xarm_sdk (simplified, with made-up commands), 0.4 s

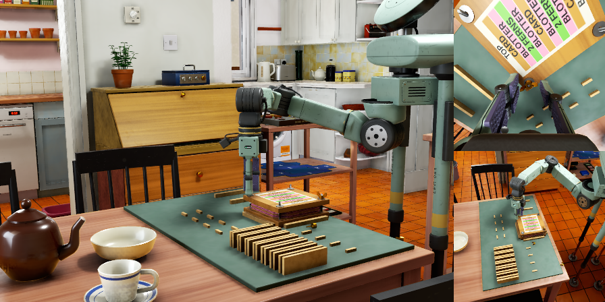R 665 110 842, 1 0 -100, 31 95 0, 38. Base. Camera 946 1600 1199, -14 -98 -16, -99 15 -2
arm.set_servo_cartesian([664.9, 109.8, 841.7, 179.9, 0.3, 162.1])
arm.set_gripper_position(272)
base.move(0.0, 0.0, 0.0)

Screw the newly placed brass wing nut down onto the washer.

arm.set_servo_cartesian([664.4, 109.0, 840.8, 180.2, 0.0, 216.8])
base.move(0.1, 0.0, 0.0)
